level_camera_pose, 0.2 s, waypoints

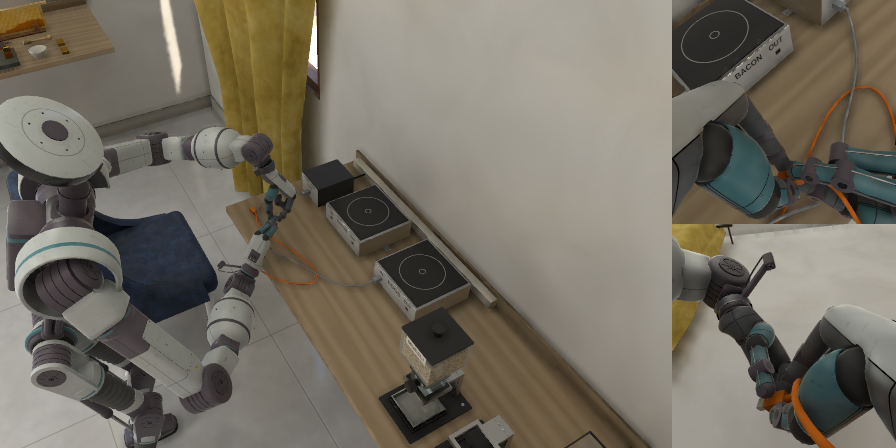R -209 1444 1481, 45 -7 89, 28 -94 -21, 1, tips 21 43 153, 24 73 155, 9 56 78. L -203 1429 1503, -28 92 -28, -94 -32 -10, 1, tips 22 -43 153, 24 -73 155, 9 -56 78. Base. Camera 1561, 0 70 72, 100 0 0
R448861620545493589528406479001t500500500i500500500m500500500 L449857626472592472406468490001t500500500i500500500m500500500 B500500500

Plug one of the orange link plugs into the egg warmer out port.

R448861620545493589528406479000t505531487i507465484 L449857626472592472406468490002t500501500i500499500m500499500
